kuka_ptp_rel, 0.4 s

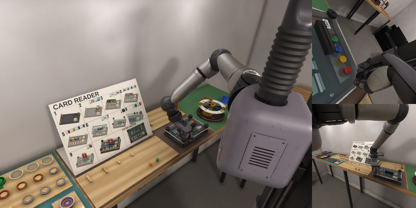R joints 104 71 31 103 106 77 27, 264 -339 39, -1 -1 -100, -99 11 1, 15, tips 12 25 104, 20 49 105, 4 55 106, -9 36 47. Torso joints 837. Base. Camera 170 487 724, 25 -82 -52, -94 -32 6

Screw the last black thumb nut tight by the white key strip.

GRIP(21.5)
SET_thumb({thumb_x -5.9, thumb_y -19.6, thumb_z 5.7})
SET_index({index_x 1.5, index_y 9.7, index_z 2.2})
SET_middle({middle_x -1.4, middle_y 15.6, middle_z 5.2})
